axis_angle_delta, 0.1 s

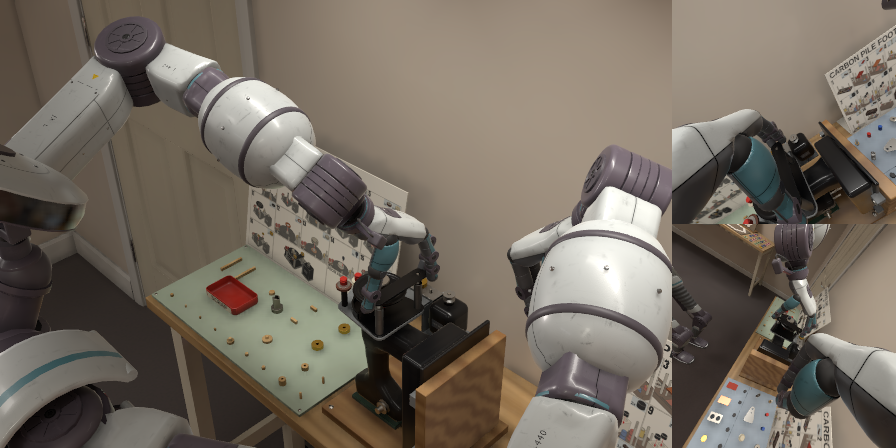R 675 -411 1179, -2 -16 -99, 11 98 -17, 0, tips 21 49 152, 25 66 155, 9 55 85. L 670 -134 1086, 1 0 -100, -100 2 -1, 113, tips 21 9 153, 34 -122 155, 9 -126 155. Base. Camera -111 -908 1948, 53 63 -56, 75 -67 -4

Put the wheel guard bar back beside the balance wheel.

right thumb: 0.0 0.3 -0.1; index: 0.0 -0.2 -0.1; middle: 0.0 0.0 0.0
left position: 0.0 0.0 -0.5; gripper: 9.8; thumb: -0.1 -0.9 0.2; index: -0.1 0.3 0.1; middle: 0.0 0.5 0.0
base: 0.0 0.0 0.0
